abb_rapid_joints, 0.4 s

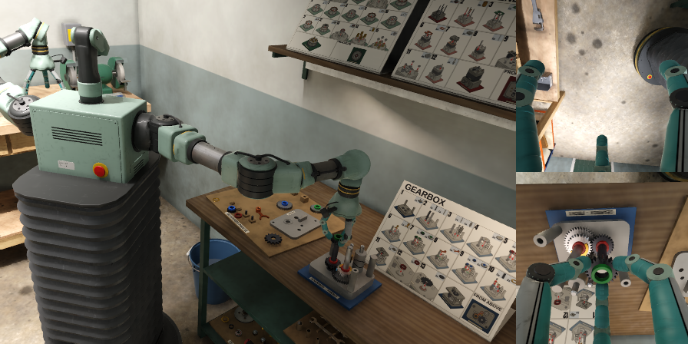R joints 88 128 -87 74 -125 111 71, -19 -765 157, 0 0 -100, 94 33 0, 32, tips 0 -24 146, 20 12 146, -21 12 146. L joints 120 64 -100 87 -130 137 -118, 460 449 321, 0 0 -100, 0 -100 0, 142, tips 0 82 147, 71 -41 147, -71 -41 147. Torso joints 355. Base. Camera -1051 -624 842, 89 10 -44, 15 -98 9
T_ROB_R: MoveAbsJ [88.0,127.9,-87.5,74.2,-125.2,111.4,70.6], vmax, fine, tool0;
T_ROB_R: g_MoveTo 31.9;
T_ROB_R: Set_thumb [0.0,-23.9,146.1];
T_ROB_R: Set_index [20.0,12.1,145.9];
T_ROB_R: Set_middle [-21.3,12.3,145.8];
T_ROB_L: MoveAbsJ [119.7,63.7,-99.8,87.1,-129.6,137.3,-117.9], vmax, fine, tool0;
T_ROB_L: g_MoveTo 142.1;
T_ROB_L: Set_thumb [0.0,82.0,146.6];
T_ROB_L: Set_index [71.1,-41.0,146.5];
T_ROB_L: Set_middle [-71.1,-41.0,146.5];
Set_torso [355.1];
Set_base [0.0,0.0,0.0];

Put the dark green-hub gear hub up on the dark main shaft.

T_ROB_R: MoveAbsJ [94.6,128.0,-94.8,74.1,-126.4,107.0,72.7], vmax, fine, tool0;
T_ROB_R: g_MoveTo 17.0;
T_ROB_R: Set_thumb [0.0,-11.4,141.1];
T_ROB_R: Set_index [5.0,2.1,138.9];
T_ROB_R: Set_middle [-6.3,2.3,138.8];
T_ROB_L: MoveAbsJ [119.5,63.8,-99.6,87.2,-129.6,137.1,-117.7], vmax, fine, tool0;
Set_torso [356.4];
Set_base [-0.1,0.2,0.0];
